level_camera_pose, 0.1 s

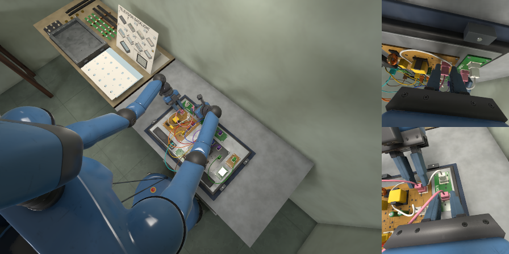R -38 1092 594, -50 70 50, 71 0 71, 25. L -127 1093 592, 47 75 -47, 71 0 70, 25. Base. Camera 1155, -5 92 39, 100 6 0
R490773399450570550571500571025 L468773398547575453571500570025 B500500500

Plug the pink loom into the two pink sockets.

R492772398 L467772399547575453571500570025
